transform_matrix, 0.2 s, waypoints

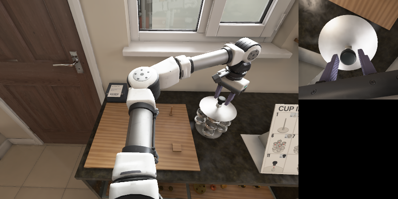R 613 -453 213, 1 0 -100, 94 33 1, 43. Base. Head -15 43. Camera 250 -22 640, 71 -19 -68, -26 -97 0
matrix: -0.334 0.943 0.013 0.613 0.943 0.334 -0.002 -0.453 -0.006 0.011 -1.000 0.213; gripper: 0.043
base: 0.000 0.000 0.000
head: -0.263 0.749

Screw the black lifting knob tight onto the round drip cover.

matrix: -0.399 0.917 0.013 0.613 0.917 0.399 -0.001 -0.453 -0.006 0.011 -1.000 0.214
head: -0.267 0.751
